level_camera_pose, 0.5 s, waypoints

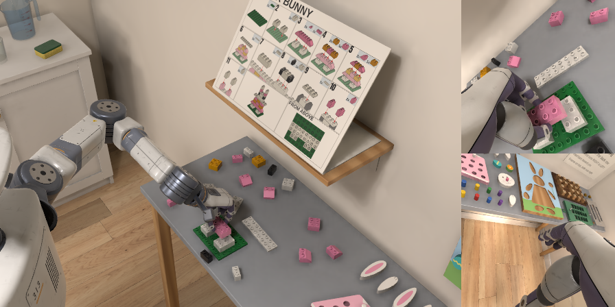R -28 917 373, 0 100 0, 100 0 6, 96, tips 15 -12 123, 21 106 124, 4 106 125, -13 107 122, -28 104 102. L -31 1086 938, 0 100 0, -82 0 -57, 15, tips 15 -25 124, 15 -65 125, 7 -45 63, -10 -42 56, -22 -42 51. Base. Camera 1944, 0 66 75, 100 0 0
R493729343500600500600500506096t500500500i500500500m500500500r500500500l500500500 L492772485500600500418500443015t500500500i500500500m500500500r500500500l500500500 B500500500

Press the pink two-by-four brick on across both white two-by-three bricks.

L492774485500600500418500443000t502478493i503521492
